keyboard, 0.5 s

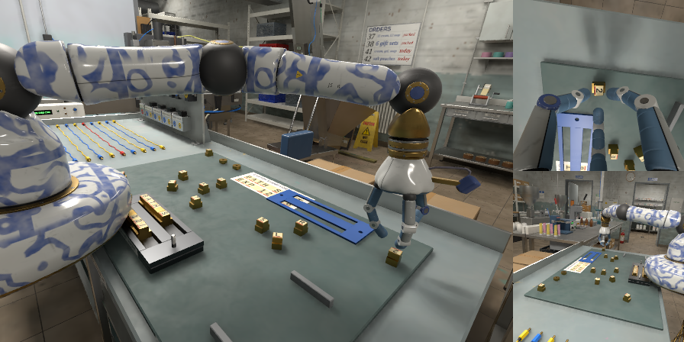R 270 276 431, 8 99 -8, -94 5 -33, 30, tips 0 -23 146, 20 11 147, -20 11 146. Base. Camera 346, 2 35 94, 100 -4 0

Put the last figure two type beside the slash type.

> f27 s1 l1 x9 thumb 0 5 0 index -4 -2 0 middle 3 -2 0
